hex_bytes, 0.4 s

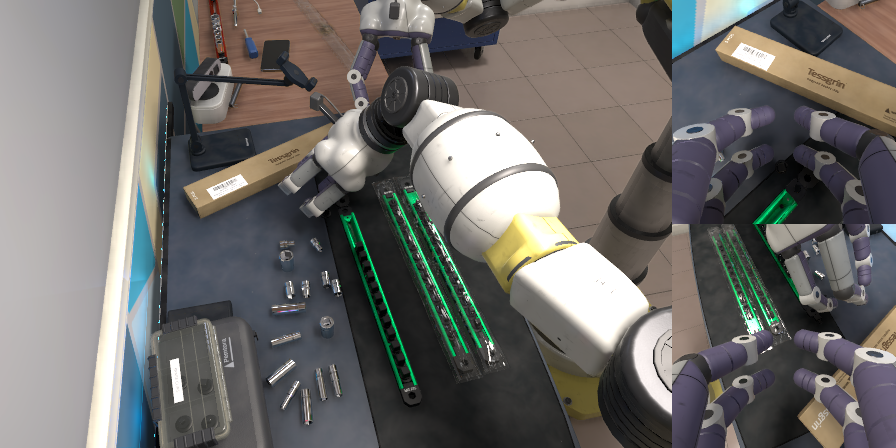R 90 659 873, -11 75 -65, -99 0 17, 26, tips 29 -26 235, 29 26 235, -29 26 235, -29 -26 235. L -69 713 731, -53 79 31, 51 0 86, 24, tips 29 25 235, 29 -24 235, -29 -26 235, -29 26 235. Camera 784, -2 75 66, 100 2 0

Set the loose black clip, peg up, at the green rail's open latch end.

7FF8007FF800800800DE68008008008008008008008008008008008007A17EA72588F8DB752DDB8008008008008008008008127F98007F17FA
